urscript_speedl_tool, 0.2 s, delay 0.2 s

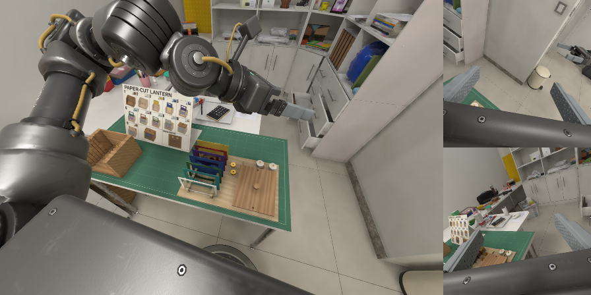R 529 260 131, -27 7 96, 96 15 26, 110. L 144 175 285, 92 36 17, 22 -12 -97, 110. Base. Head 18 49. Camera 644, 0 76 65, 100 0 0

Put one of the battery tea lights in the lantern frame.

speedl(in_tool([0.000, 0.000, 0.000, 0.00, 0.00, 0.00]), a=5) # right
rq_move(0) # right
speedl(in_tool([-0.194, -0.147, 0.346, 0.58, -0.59, -0.57]), a=5) # left
rq_move(0) # left
set_base([0.000, 0.000, 0.00])
set_head([0.00, 0.00])
